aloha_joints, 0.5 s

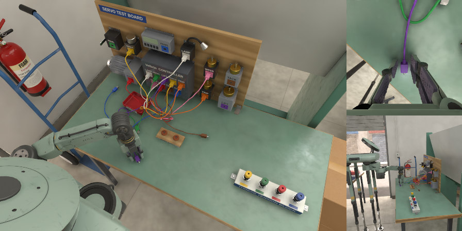R joints -92 91 81 140 -103 -94 75, 502 98 22, -5 -7 -100, 83 -56 0, 32. Torso joints 598. Base. Camera 199 -319 1008, 48 30 -83, 45 -89 -6
[-1.598, 1.588, 1.407, 2.438, -1.793, -1.641, 1.308, 0.27, 0.598, 0.000, 0.000, 0.000]

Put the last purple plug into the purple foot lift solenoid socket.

[-1.599, 1.588, 1.408, 2.439, -1.791, -1.640, 1.308, 0.00, 0.598, 0.000, 0.000, 0.000]
